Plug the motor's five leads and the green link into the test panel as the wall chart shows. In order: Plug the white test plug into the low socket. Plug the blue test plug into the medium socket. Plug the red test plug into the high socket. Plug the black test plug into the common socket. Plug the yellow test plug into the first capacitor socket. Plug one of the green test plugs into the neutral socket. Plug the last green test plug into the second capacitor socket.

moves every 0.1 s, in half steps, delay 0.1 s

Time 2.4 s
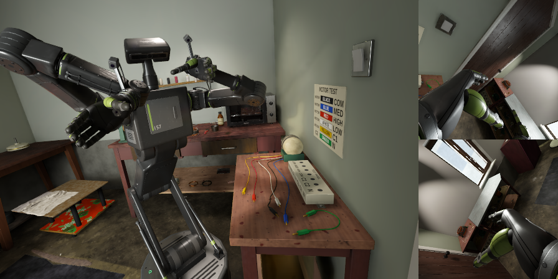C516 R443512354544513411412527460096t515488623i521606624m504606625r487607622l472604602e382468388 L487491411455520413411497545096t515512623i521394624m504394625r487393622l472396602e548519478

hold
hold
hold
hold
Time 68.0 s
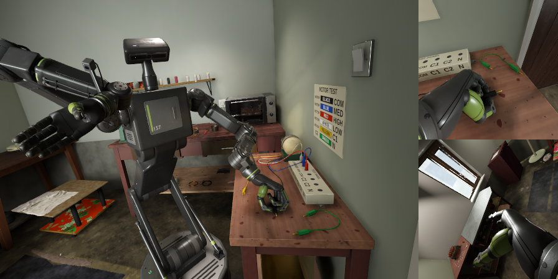C516 R422512346525513404406527479096t515488623i521606624m504606625r487607622l472604602e369470390 L542615398495587451400499510002t518467606i519443607m506457573r490460565l479461559e538571499

Lm500500497r500500497l501499498
L499496502i500504499m500500497l500500498
L501488503m500500497r500500497l500500498
L504474505500500500500t500497499m500500497r500500497l500500498
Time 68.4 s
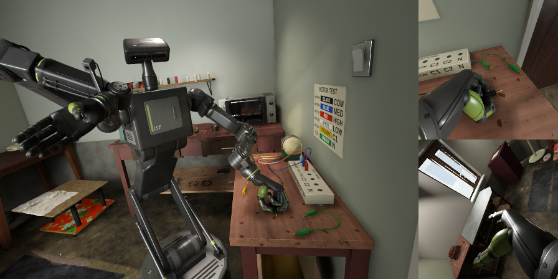C516 R422512346525513404406527479096t515488623i521606624m504606625r487607622l472604602e369470390 L542615398495587451400499510001t518466606i519443607m506457569r491460561l479460556e538571499

L514454512505504496500t500499499i501502499m500500497r500499498l500499498
L524440521513508492500i500502499m500499499
L537438532524516485500r499498500l500499500e536450507
L546446540534522477500m500500501r499499501l500500501e539442509
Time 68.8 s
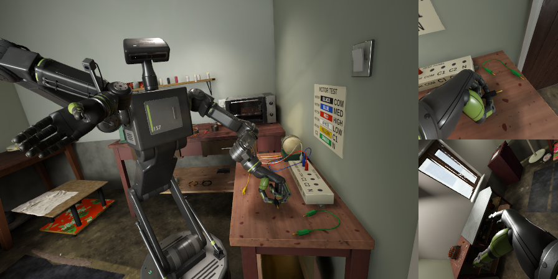C516 R422512346525513404406527479096t515488623i521606624m504606625r487607622l472604602e369470390 L545607401496589455401502513002t518466606i519443608m506456566r491460559l479460553e541567500

L548456544538524475500e536446512
L549464545538526475500e529452514
L549468545538526475500e525456517
L549474545539524473500e522458514
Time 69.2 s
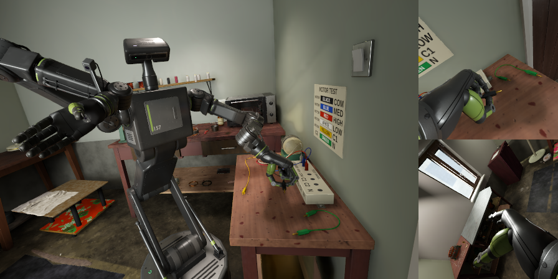C516 R422512346525513404406527479096t515488623i521606624m504606625r487607622l472604602e369470390 L556598410507598480406513532002t518466606i518442608m506456567r490459560l478459554e549556502

L549480545539524473500
L548480544538526475500t500499500m500500501r500500501
L548484544538526475500
L549486542538526472500
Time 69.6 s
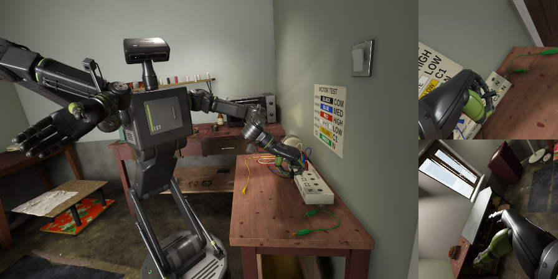C516 R422512346525513404406527479096t515488623i521606624m504606625r487607622l472604602e369470390 L568593421525597506418518554002t518466606i518442608m506456567r490459560l478459554e553547506

L549488542538526472500
L546492540538524475500
L546494540538524475500
L545496537538524472500e507478519
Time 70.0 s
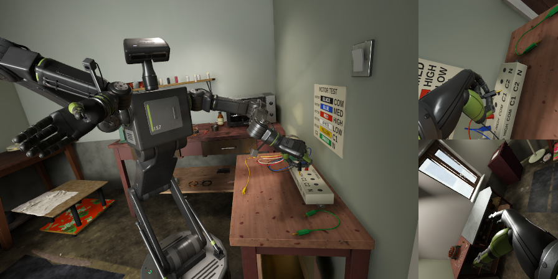C516 R422512346525513404406527479096t515488623i521606624m504606625r487607622l472604602e369470390 L579591430546585525433515573002t518466606i518442608m506456567r490459560l478460554e555542511

L540502534535524476500e506480516
L536506529532520478500
L529510524527518482500
L522510517520514487500
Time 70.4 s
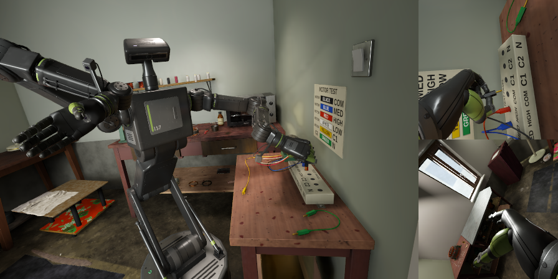C516 R422512346525513404406527479096t515488623i521606624m504606625r487607622l472604602e369470390 L589591438566567536449504586002t518466606i518442608m506456567r490459560l478460554e556539515

L513514509
L507514504502502497500
hold
L499500502
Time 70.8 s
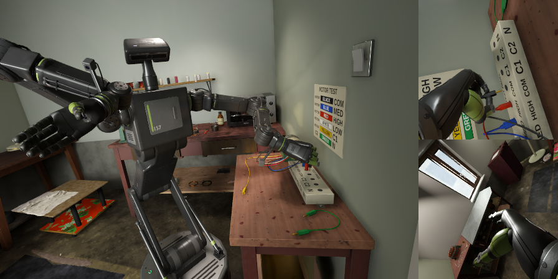C516 R422512346525513404406527479096t515488623i521606624m504606625r487607622l472604602e369470390 L593594440572559537455499589002t518466606i518442608m506456567r490459560l478460554e556539516

L499498502
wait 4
L497498501
hold
hold
hold
L501500503491500496500
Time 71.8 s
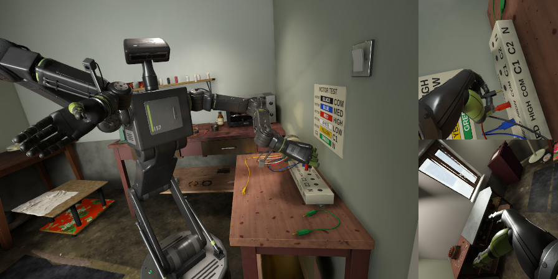C516 R422512346525513404406527479096t515488623i521606624m504606625r487607622l472604602e369470390 L593594440572559537455499589002t518466606i518442608m506456567r490459560l478460554e556540516

L502504504484500492500
L502506504484500492500
L501506503487500494500
L501506503492500497500
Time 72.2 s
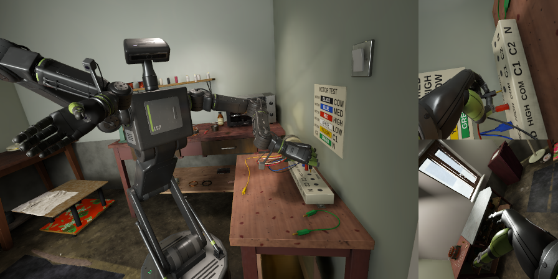C516 R422512346525513404406527479096t515488623i521606624m504606625r487607622l472604602e369470390 L593595440575558532455509589002t518466606i518442608m506456567r490459560l478460554e556541518

L501506503497500498500
L499506502
L497506501
L499504502
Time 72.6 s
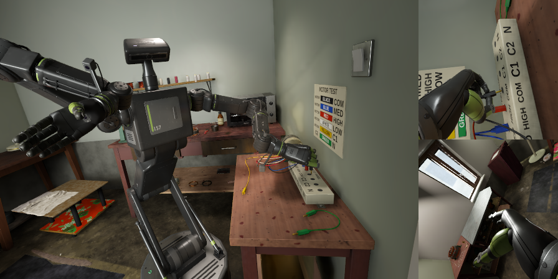C516 R422512346525513404406527479096t515488623i521606624m504606625r487607622l472604602e369470390 L593597440576558530455513589002t518466606i518443608m506456567r490459560l478460554e555543518

hold
Lt500498499m500500501
hold
hold
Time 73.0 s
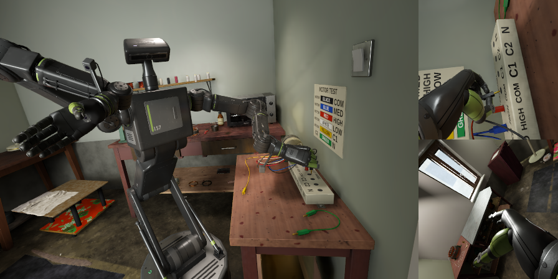C516 R422512346525513404406527479096t515488623i521606624m504606625r487607622l472604602e369470390 L593597440576558530455513589001t518466606i518443607m506457568r490459560l478460554e555543518

L499500502
L499502502
hold
hold
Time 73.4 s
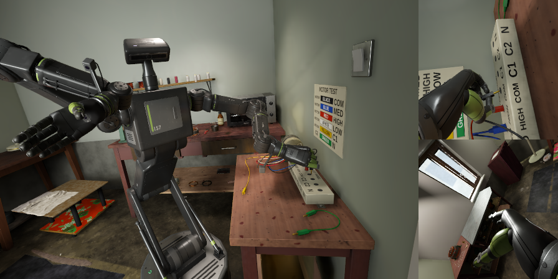C516 R422512346525513404406527479096t515488623i521606624m504606625r487607622l472604602e369470390 L593598441576558530455513589001t518466606i518443608m506457568r490459560l478460554e555543518

hold
L499500502
L499502502
hold
hold
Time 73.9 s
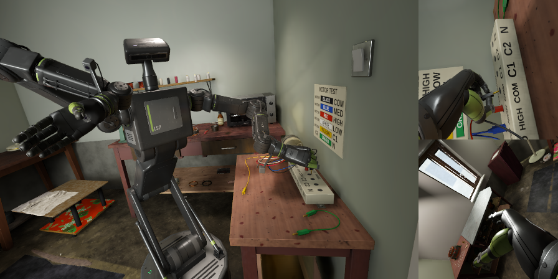C516 R422512346525513404406527479096t515488623i521606624m504606625r487607622l472604602e369470390 L593598441576558530455513589001t518466606i518443608m506457568r490459560l478460554e555543518

hold
L500502500
L500504500
hold
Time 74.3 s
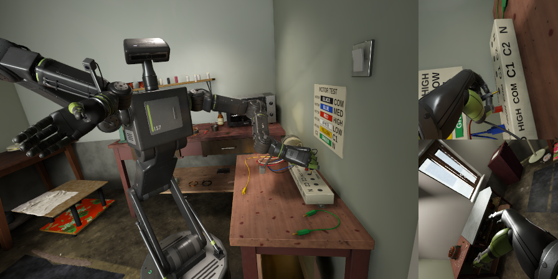C516 R422512346525513404406527479096t515488623i521606624m504606625r487607622l472604602e369470390 L594599440576558530455513589001t518466606i518443607m506457568r490459560l478460554e555544518

hold
hold
L497500501
L497502501
L499502502
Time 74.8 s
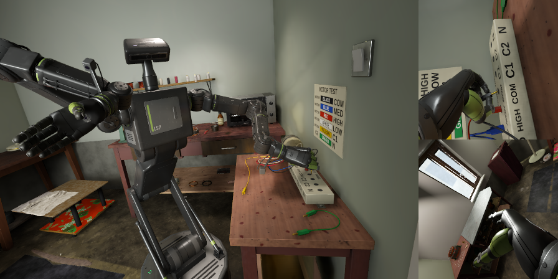C516 R422512346525513404406527479096t515488623i521606624m504606625r487607622l472604602e369470390 L594599440576558530455513589001t518466606i518443607m506457568r490459560l478460554e555544518

hold
hold
hold
L499500502
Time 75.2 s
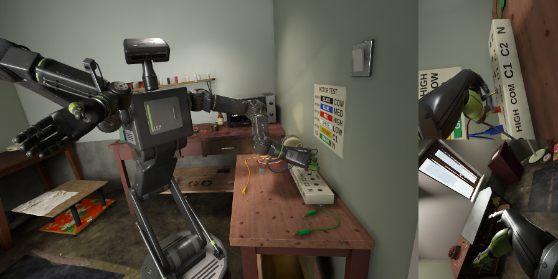C516 R422512346525513404406527479096t515488623i521606624m504606625r487607622l472604602e369470390 L594600440576558530455513589001t518466606i518443607m506457568r490459560l478460554e555544518

L499502502
hold
hold
hold
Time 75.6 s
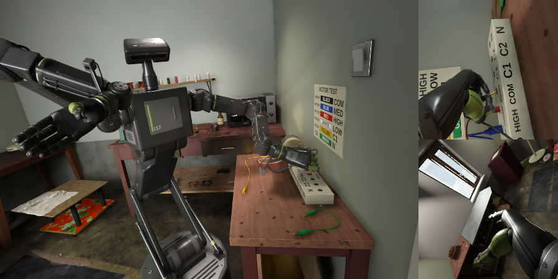C516 R422512346525513404406527479096t515488623i521606624m504606625r487607622l472604602e369470390 L594600440576558530455513589001t518466606i518443607m506457568r490459560l478460554e555544518

L499500502
L499502502
hold
hold
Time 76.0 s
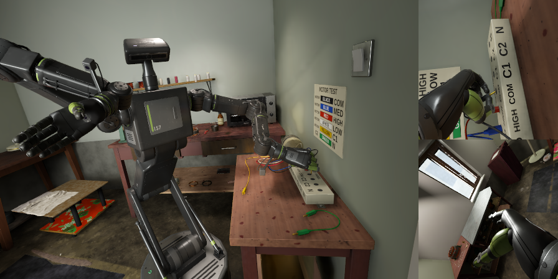C516 R422512346525513404406527479096t515488623i521606624m504606625r487607622l472604602e369470390 L594601440576558530455513589001t518466606i518443607m506457568r490459560l478460554e555544518

hold
L497500501
L497502501
L499502502
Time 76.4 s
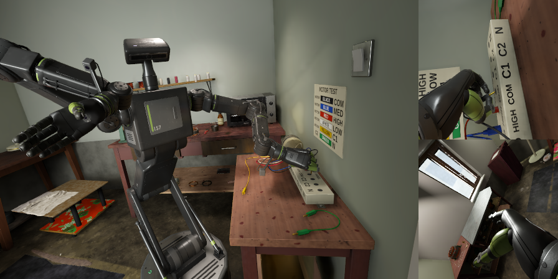C516 R422512346525513404406527479096t515488623i521606624m504606625r487607622l472604602e369470390 L593601440576558530455513589001t518466606i518443607m506457568r490459560l478460554e555545518

hold
hold
Lt501498499i500502500
hold
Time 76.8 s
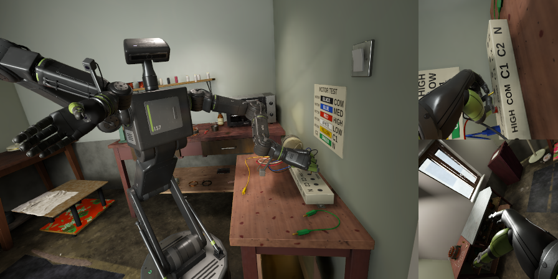C516 R422512346525513404406527479096t515488623i521606624m504606625r487607622l472604602e369470390 L593601440576558530455513589001t518466606i518443608m506457568r490459560l478460554e555545518

L499500502
L499502502i501503499
hold
hold
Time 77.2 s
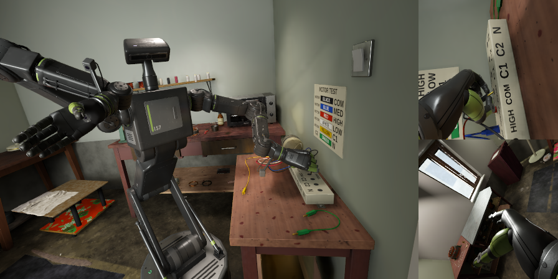C516 R422512346525513404406527479096t515488623i521606624m504606625r487607622l472604602e369470390 L593602441576558530455513589000t518465606i519444608m506457568r490459560l478460554e555545518

Lt499499500i500502499
Lt499499500
Lt499496501i500503500m500500506r500501506l501501505
hold
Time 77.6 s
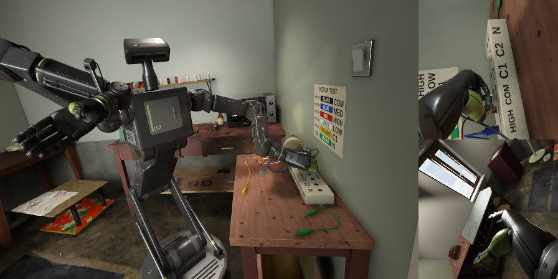C516 R422512346525513404406527479096t515488623i521606624m504606625r487607622l472604602e369470390 L593602440576558530455513589000t518464605i519447607m506457568r490459561l478460554e555545517

Lt500496501i500502501l500501504
Lt500496500
Lt500500499
Lt501497498i501504498m500500499r500500499l500500499
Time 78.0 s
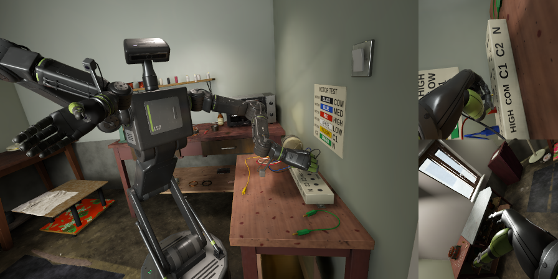C516 R422512346525513404406527479096t515488623i521606624m504606625r487607622l472604602e369470390 L593602440576558530455513589000t517460607i519448608m506457574r490460566l478461559e555545517

Lt501495497i501506497m500500497r500500497l501500497
Li501505497
Lm500500498
Lt500499498i500500498
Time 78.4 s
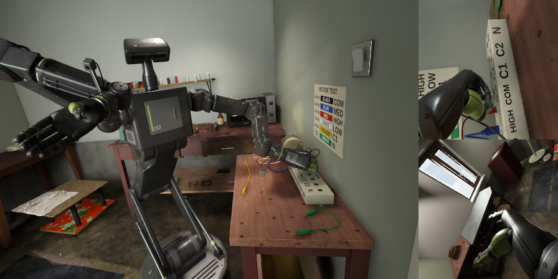C516 R422512346525513404406527479096t515488623i521606624m504606625r487607622l472604602e369470390 L593602440576558530455513589000t518460606i519449608m507457571r490460563l479461557e555545517

Lt500505501i499492500m500500502r500500501l500500502
Lt500511500i498487500r500500502
Li498488501
Lt500507500m500500502r500500502l500500502
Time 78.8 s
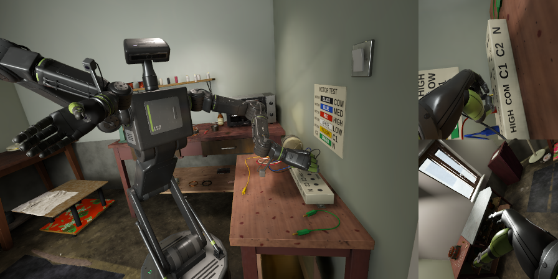C516 R422512346525513404406527479096t515488623i521606624m504606625r487607622l472604602e369470390 L593602440576558530455513589003t518467606i518440607m507457573r490460565l479461558e555545517

hold
Li500499500
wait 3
L498496499503496502500
L498492499507490507500
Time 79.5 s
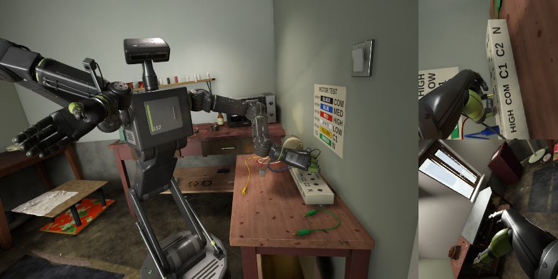C516 R422512346525513404406527479096t515488623i521606624m504606625r487607622l472604602e369470390 L593602440576558530455513589010t518471606i518435608m507457574r490460566l479461560e555545517

L500488500511486509500
L502484501514482512500e503484466
L502484501516480513500
L504482501516480513500
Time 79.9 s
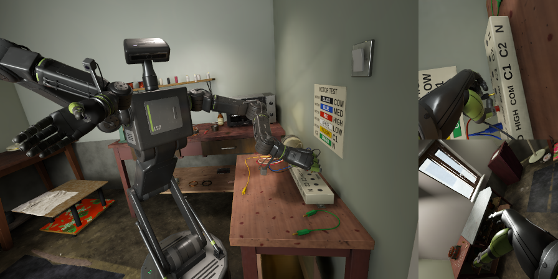C516 R422512346525513404406527479096t515488623i521606624m504606625r487607622l472604602e369470390 L593600441568560541446503584010t518471606i518435608m507457574r490460566l479461560e555543512

L504484501517480514500
L506482499516482513500
L506484499511486509500
L502490501508490506500
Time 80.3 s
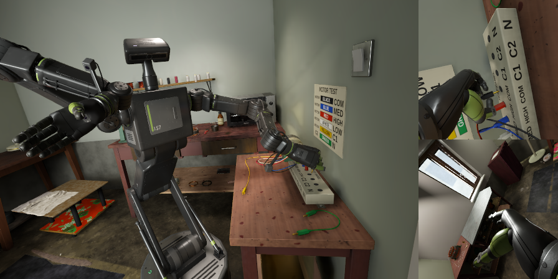C516 R422512346525513404406527479096t515488623i521606624m504606625r487607622l472604602e369470390 L594597441555560558435487575010t518471606i518435608m507457574r490460566l479461560e555541504

L499494502
L501496503500498500500
hold
hold
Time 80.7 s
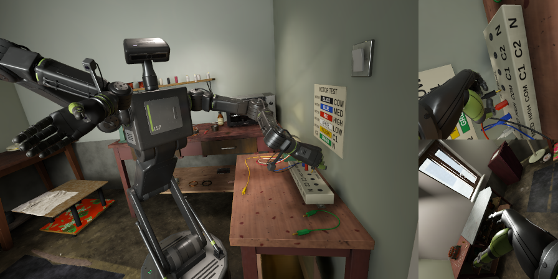C516 R422512346525513404406527479096t515488623i521606624m504606625r487607622l472604602e369470390 L595596441551559563432483571010t518471606i518435608m507457574r490460566l479461560e554541501

L504500505
L507500507
L508500510
L506500509
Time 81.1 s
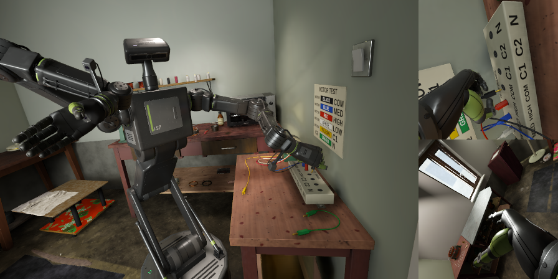C516 R422512346525513404406527479096t515488623i521606624m504606625r487607622l472604602e369470390 L596596442551559563432483571010t518471606i518435608m507457574r490460566l479461560e554541502

hold
hold
hold
Lt500495500i501505500
hold
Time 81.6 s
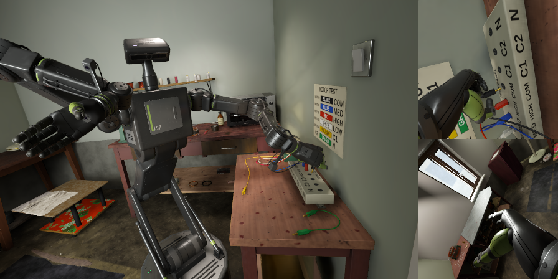C516 R422512346525513404406527479096t515488623i521606624m504606625r487607622l472604602e369470390 L597596443551559563432483571010t518471606i518435608m507457574r490460566l479461560e555541503

Li500505500
Li500505500
Lt500499500i500505500
Lt500503500i500503500
